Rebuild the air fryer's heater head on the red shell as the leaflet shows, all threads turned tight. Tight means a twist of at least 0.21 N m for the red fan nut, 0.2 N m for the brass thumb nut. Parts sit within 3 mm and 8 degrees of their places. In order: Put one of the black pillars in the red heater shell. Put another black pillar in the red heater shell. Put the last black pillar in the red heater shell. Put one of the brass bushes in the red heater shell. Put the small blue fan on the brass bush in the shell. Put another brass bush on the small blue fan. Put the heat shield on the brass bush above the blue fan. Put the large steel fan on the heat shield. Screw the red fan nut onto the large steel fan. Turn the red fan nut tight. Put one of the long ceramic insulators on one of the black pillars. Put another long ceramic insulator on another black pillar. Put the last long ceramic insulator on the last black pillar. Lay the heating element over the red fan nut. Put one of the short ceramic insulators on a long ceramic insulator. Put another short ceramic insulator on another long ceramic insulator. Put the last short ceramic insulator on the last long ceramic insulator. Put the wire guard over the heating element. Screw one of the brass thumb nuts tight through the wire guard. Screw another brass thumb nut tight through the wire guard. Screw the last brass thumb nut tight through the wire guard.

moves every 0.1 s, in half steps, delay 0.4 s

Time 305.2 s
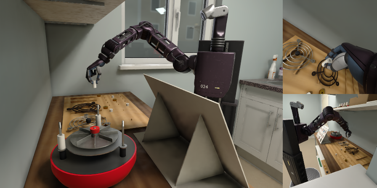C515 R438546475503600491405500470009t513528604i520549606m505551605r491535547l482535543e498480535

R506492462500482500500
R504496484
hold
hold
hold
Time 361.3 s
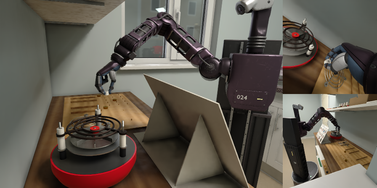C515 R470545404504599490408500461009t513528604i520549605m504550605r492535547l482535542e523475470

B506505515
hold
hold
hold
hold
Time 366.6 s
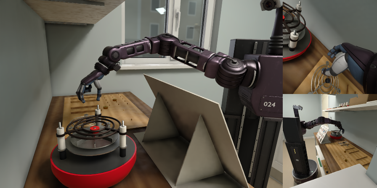C515 R446558431501600498412500452045t512510604i520568605m505568605r492534555l482533550e525503472

R488560528502504501500
R497532509502502501500
R499512502
hold
hold
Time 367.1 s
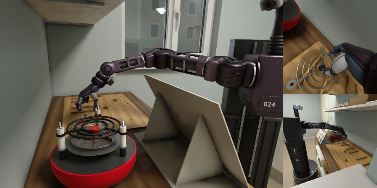C515 R438576447500600499411500454045t512510604i520568605m505568605r492534555l482533550e522517473

R503498497
hold
hold
R502510501t500505500i500495500m500495500
R501524504
R501534504t500505500i500495500
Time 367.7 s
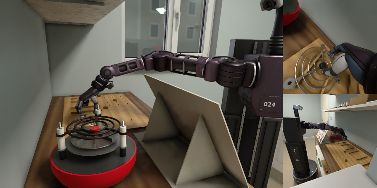C515 R438577447500600500411500454045t512510604i520568605m505568605r492534555l482533550e521518473

R499532502t500504500i500496500m500496500
R501528498t500504500i500496500m500496500
R503520499t500504500i500496500m500496500
R503510499t500504500i500496500m500496500
Rt500504500i500496500m500496500e497496497
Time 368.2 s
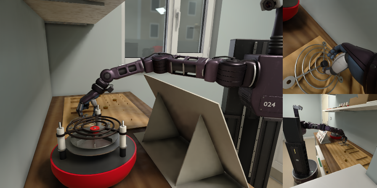C515 R438583448500600500411500454034t513516604i520562605m505563605r492534555l482533550e521522472

Rt500504500i500496500m500496500
Rt500504500i500496500m500496500
Rt500504500i500496500m500496500
Rt500504500i500496500m500496500
Rt500499500m500498500
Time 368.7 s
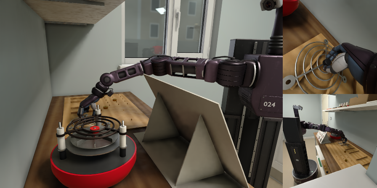C515 R437586449500600500411500454022t513521604i520556605m505556605r492534555l482533550e520523472

Rt501508498i499497499m500497499
R503500497t501517494i499494497m500494497r500500497l500500498
Rt502524492i499491497m499491496
Rt502521492i499490497l501500498
R503494497i498489497m499490496r500500498l501501498
R503488499i498489496r500500498
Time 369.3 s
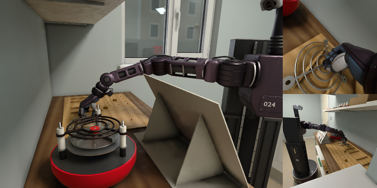C515 R437586449500600500411500454015t513524604i520553605m505552605r492534554l482533549e520523472

R501470496499502502500r500500498l500500498
R502450494
R500426487500504500500r499500498l500500498
R497406478500506500500
R495392465500508500500
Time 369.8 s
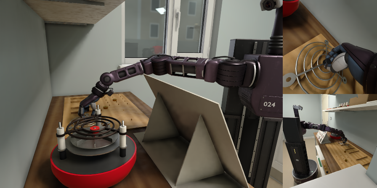C515 R437584448500600500411500455013t513526604i520552605m504552605r492534551l483534546e521522472

R497390453500510500500r500501498l500501499e496434473
R503394440500510500500
R513402430500512500500
R525414420500510500500
R536428413500512500500
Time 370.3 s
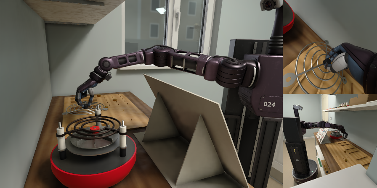C515 R436562443500600500409500459013t513526604i520552605m504552605r491534548l482534544e521509470

R547444404500510500500
R554458398500510500500
R557472395498510499500e512440453
R557484395498510499500
R555496392498508499500
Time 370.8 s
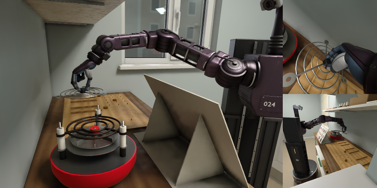C515 R442542424500600501405500468013t513526604i520552605m504552605r492535547l482535543e523492463

R554502390500508500500
R552510391500508500500
R548516390498508499500
R542518400498506499500e492488423
R531518422498506499500
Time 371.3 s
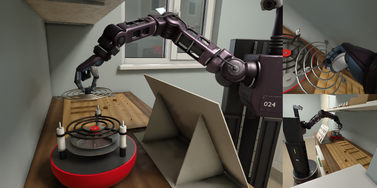C515 R455539398500600501403500475013t513526604i520552605m504552605r492535547l482535543e526479449

R519512451
R510506478
hold
hold
hold
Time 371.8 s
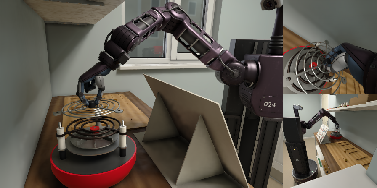C515 R463543376500600501402500481013t513526604i520552605m504552605r492535547l482535543e524476433

R503498499500502500500t501519493i498488496m501490495r500501499l500500499
R504500499499500502500
R509504499499496504500
R511506498499492504500
R513508498499492504500
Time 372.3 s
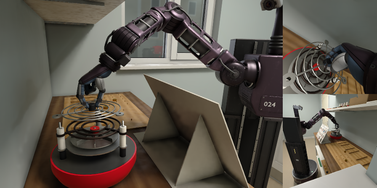C515 R464543376500600500402500481013t513526604i520552605m505552605r492535547l482535543e524476432

R510508497499494504500
R507508498
R503508499
R502508501
R502506501
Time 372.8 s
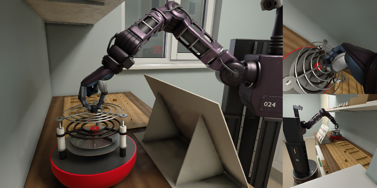C515 R465545375497600499403497476014t512526604i521552605m506552605r492536546l482535542e525475433

R500504500
hold
R503500497
R505500497
R506500500t503520493
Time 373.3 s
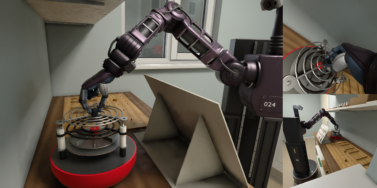C515 R465547375497600499403497476014t512526604i521552605m506552605r492536546l482535542e524476433

hold
R503502503
R499502502
hold
R501504498
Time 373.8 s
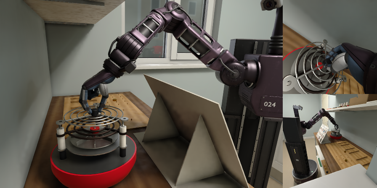C515 R466547375497600499403497476014t512526604i521552605m506552605r492536546l482535542e524476433

R501508498
R503510499
R503510499
hold
hold
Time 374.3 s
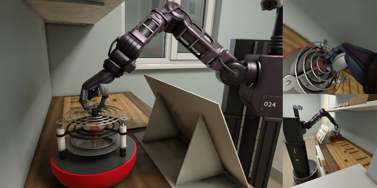C515 R465547375497600499403497476014t513526604i521552605m506552605r492536546l482535542e524476433

R503502499
R503496499
R503490499
R503486499
Rt504520493
R504492499
hold
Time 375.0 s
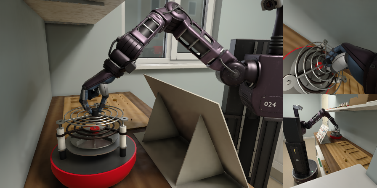C515 R465547375497600499403497476014t513526604i521552605m506552605r492536546l482535542e524476433

hold
hold
R500500500501498498500
R498500499
R498504499499498497500
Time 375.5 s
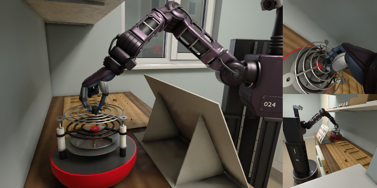C515 R466545375497600499403497476014t514525604i521552605m506552605r492536546l482535542e525475434

R500506500
R502508501
R503506499
R503504499
hold
